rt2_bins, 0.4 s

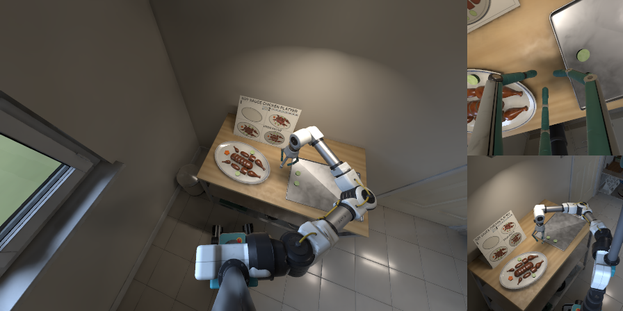R 516 -357 83, 0 0 -100, -96 -29 0, 41, tips 0 -27 200, 23 13 200, -23 14 200. Base. Camera 63 -12 1036, 49 -1 -87, -4 -100 -1

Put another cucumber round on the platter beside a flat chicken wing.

0 105 68 121 129 127 112 195 128 128 128 128 128 128 128 128 128 128 128 128
